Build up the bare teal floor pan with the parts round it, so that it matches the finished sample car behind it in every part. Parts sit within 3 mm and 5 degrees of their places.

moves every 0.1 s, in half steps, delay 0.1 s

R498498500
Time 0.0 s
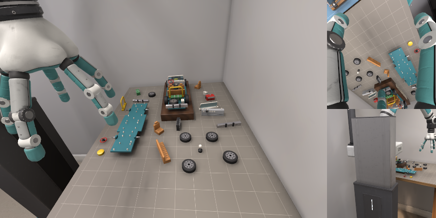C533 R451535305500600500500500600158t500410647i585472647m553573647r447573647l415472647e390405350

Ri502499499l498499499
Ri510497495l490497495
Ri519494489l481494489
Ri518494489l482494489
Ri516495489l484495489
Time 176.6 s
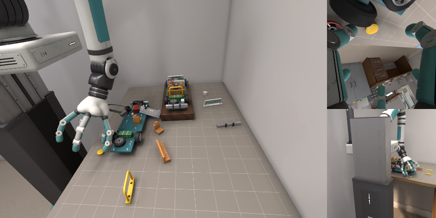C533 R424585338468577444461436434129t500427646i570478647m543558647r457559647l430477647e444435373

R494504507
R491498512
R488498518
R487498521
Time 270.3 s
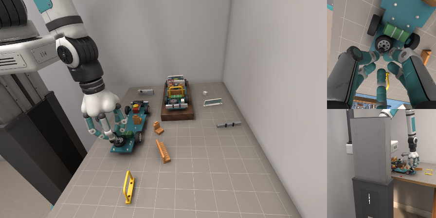C533 R448578340504600495579494439024t500481646i518494646m511516646r488517646l482494646e422418357

R500506502509522506500
R500506500505512503500
hold
hold
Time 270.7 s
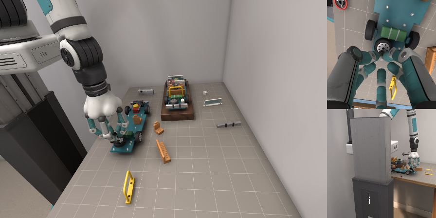C533 R449579340500600500570500429024t500481646i518494646m511516646r488517646l482494646e423419356

hold
hold
hold
R497498497
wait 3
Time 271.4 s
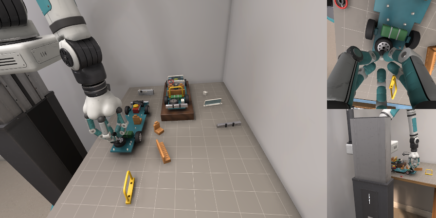C533 R448579340500600500570500429024t500481646i518494646m511516646r488517646l482494646e423419356

R499506504t500501500i498501499m499498499r501498499l502501499
R501514504t500503499i496501498m498497498r502497498l503501498
R500520502t500499501i502499501m500501501r500500501l499500501
R498520501t500499501i501500501m500501501l500500501
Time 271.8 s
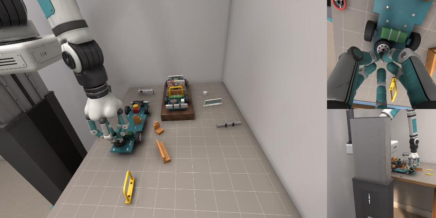C533 R449581340500600500570500429020t500482645i516495645m510514645r489515645l484494645e424420356

R498514501t500502501i498501501m499498501r501499501l502501501
Rt500504500m498496500r504495500l504502500
Rt500505500i496501500r503496500l505502500
Rt500505500i496501500m497496500r503497500l505502500
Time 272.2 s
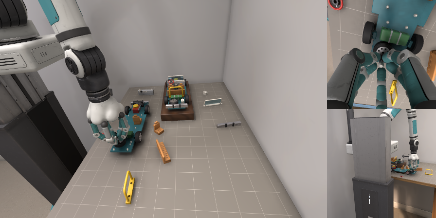C533 R449584341500600500570500429017t500484646i515495646m510513646r490513646l485495647e426423354

Rt500505500i496501500m497496500r503496500l504501500
Rt500502499i497501499m498498499r502498499l503501498
Rt500504498i494502497m496495497r504495497l506502497
Rt500503500i497501500m499500500r501498500l503501500
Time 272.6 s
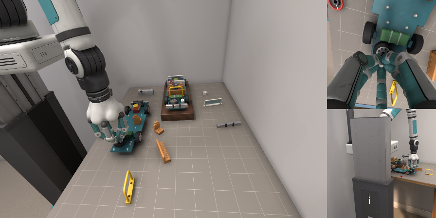C533 R449584341500600500570500429009t500488646i512496646m507510646r493511646l489497646e426423354

Rt500502501i501500501m500501501r499501501l500500501
Rt500502499i497501498m498497498r502497498l504501498
Rt500502497i495501496m496494496r503495496l506501496
R498496500t500504497i493502496m495493496r504493496l507502496
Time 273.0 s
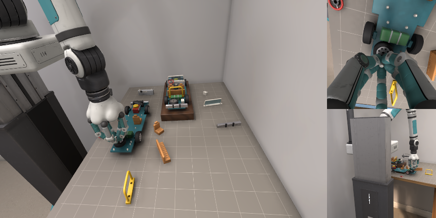C533 R449584341500600500570500429008t500489647i511497646m507510647r493510646l489497647e426423354

R498486501i494502498m496494497r504495498
R500476510500496500500
R504474534500484500500
R510480560500470500500
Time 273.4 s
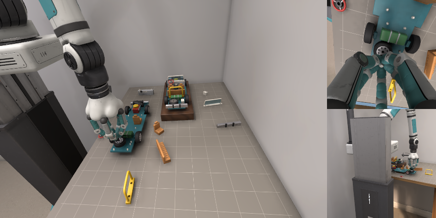C533 R449580342500600500572500431006t500489646i510496647m507509646r493509647l489497647e425421356

R515490586500458500500
R517496601500448500500
R518500605500444500500
R518504599500446500500
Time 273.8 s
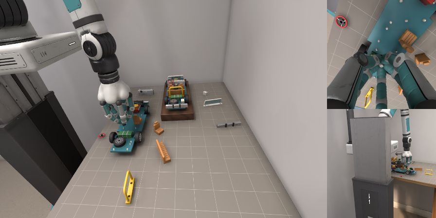C533 R452579361500600499591500459006t500489646i510496647m507509646r493509647l489497647e427418368

R513512583502456500500
R509518564502466500500r503494496l506501497
R506524536502480499500
R503526515500492498500
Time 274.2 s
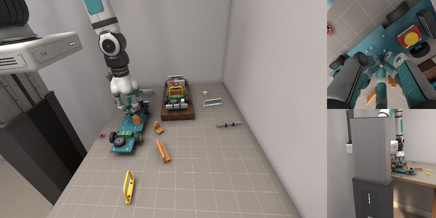C533 R456582378499600499599501488006t500489646i510496647m507509646r493509646l489497647e432420380

R499516504
R498504500
hold
hold
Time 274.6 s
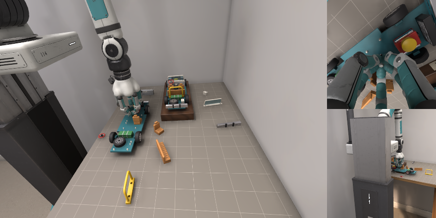C533 R456585379500600499599500490006t500489646i510496647m507509646r493509646l489496647e435423382

R498500500502498500500
R498504500
R499506498
R499508498
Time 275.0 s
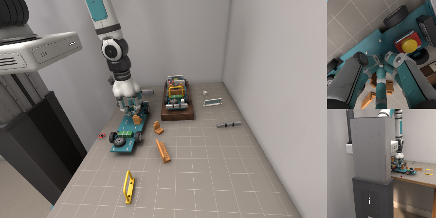C533 R456586379499600500600501491006t500489646i510496647m507509646r493509646l489496647e436423381

R499510498t500503499r504495497
R498510500
hold
hold
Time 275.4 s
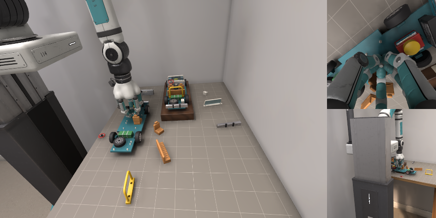C533 R456588379500600500600500491006t500489647i510496647m506508646r493509646l489496647e437425381

R498498500
hold
hold
hold
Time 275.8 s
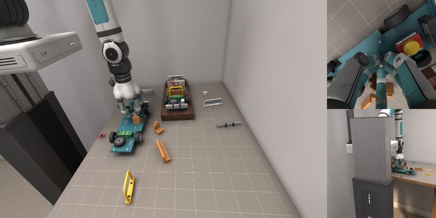C533 R456588379500600500600500491006t500489647i510496647m506508646r493509646l489496647e437425381

Ri495501497m497495497r504496497l504502498
Rt500501499i498501499m499498499r502498499l502501499
Rt500499500i501500500m500501500r499500500l500499500
Rm500501500r499500500
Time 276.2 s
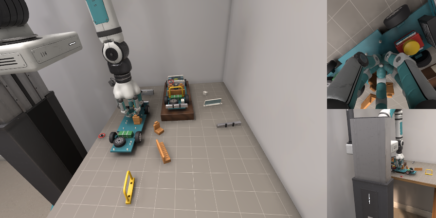C533 R456588379500600500600500491007t500488647i510496647m507509647r493509647l489496647e437425381

R499500498t500499500i501500500m500501500r499501500l499500500
Rt500499500i501500500m501501500
Rt500498500i502499500m501502500r499502500l498499500
Rt500495500i505499500m503504500r498504500l496499500
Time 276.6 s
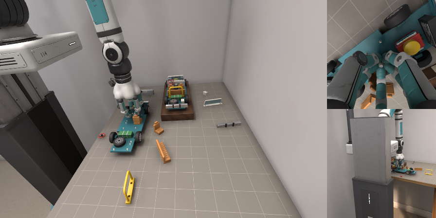C533 R456588379500600500600500491010t500486647i512496647m508510647r492510647l488496647e437425381

hold
Rt500497500l497499500
Ri502500500
hold
hold
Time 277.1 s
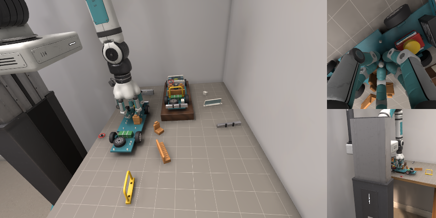C533 R456588379500600500600500491019t500482647i517495647m510514647r490513647l484494647e437425381

R498498501m501501500r499502500l499500500
R497496503m500501500r499501500
R498490501t500499500i501499500m501501500r499502500l498500500
R498484501r499501500
R497478503
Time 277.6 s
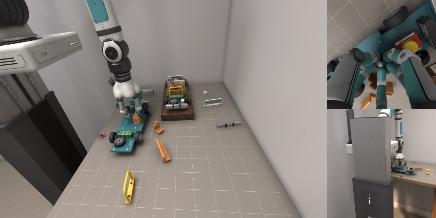C533 R456586379500600500600500491021t500482647i517494647m511515647r489515647l483494647e437424381

R499474506
R500476527500494500500t500497500i504499500m502503500r498503500l497499500
R502482554500490500500t500493500i507498500m504506500r496506500l494498500
R503488581500486500500t500490500i510497500m506508500r494508500l491497500
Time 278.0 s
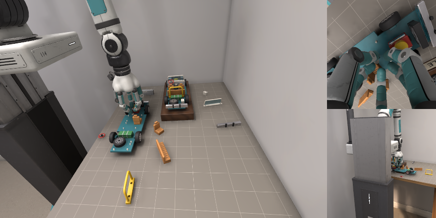C533 R456582384500600500600500493024t500480647i519494647m512516647r488516646l481494647e433420384

R505492598500484498500t500490500i510497500m506509500r494508500l490496500
R506494606500484498500
R503496608502486500500
R503498608502488500500r499502500
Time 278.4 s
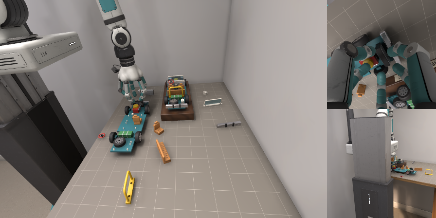C533 R457580405500600499600500505045t500469647i529490647m518525647r482525646l471490647e431419398

R505502608502490500500
R506504606502490500500
R505506602502492500500
R503510589502494500500
